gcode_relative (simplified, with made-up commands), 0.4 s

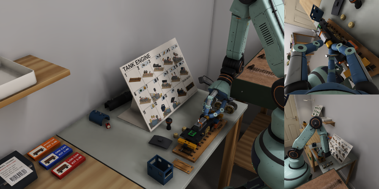R 241 -59 90, 31 76 -57, -22 -53 -82, 18, tips 0 -33 147, 8 4 147, -7 4 147. Base. Camera 242 879 744, 24 -82 -52, -96 -26 -3

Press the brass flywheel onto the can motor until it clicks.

G91 G1 X2.7 Y5.3 Z-4.0 A0.0 B0.0 C0.0 S16.9
